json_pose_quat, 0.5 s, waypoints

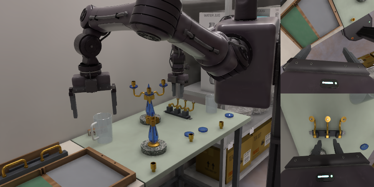R 453 -437 122, 1 5 -100, -97 25 0, 39. L 441 358 318, 0 0 -100, -84 -55 0, 110. Base. Camera -75 1038 638, 44 -85 -30, -89 -44 -6
{"right": {"position": [0.453, -0.437, 0.122], "rotation": [0.019, -0.614, 0.789, 0.016], "gripper": 0.039}, "left": {"position": [0.441, 0.358, 0.318], "rotation": [0.000, 0.880, -0.475, -0.001], "gripper": 0.110}, "base": [0.000, 0.000, 0.000]}

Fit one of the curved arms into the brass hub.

{"right": {"position": [0.453, -0.434, 0.055], "rotation": [0.024, -0.571, 0.820, 0.013]}}
